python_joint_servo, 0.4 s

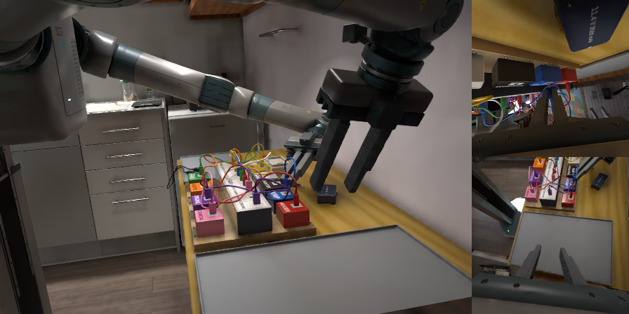R joints 101 62 -108 92 120 -80 -66, 561 -375 211, -18 39 -90, 98 4 -18, 46. L joints 66 7 -81 29 -44 103 -115, 603 -13 89, -66 -66 -35, 71 -71 0, 11. Torso joints 706. Base. Camera 334 -862 400, 16 95 -26, 98 -18 -6
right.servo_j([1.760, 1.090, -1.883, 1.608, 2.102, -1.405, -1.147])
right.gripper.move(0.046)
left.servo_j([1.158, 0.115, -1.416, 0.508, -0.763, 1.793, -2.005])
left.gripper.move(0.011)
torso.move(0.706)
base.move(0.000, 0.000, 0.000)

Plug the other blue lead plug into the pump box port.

left.servo_j([1.155, 0.128, -1.415, 0.539, -0.762, 1.780, -1.992])
left.gripper.move(0.000)
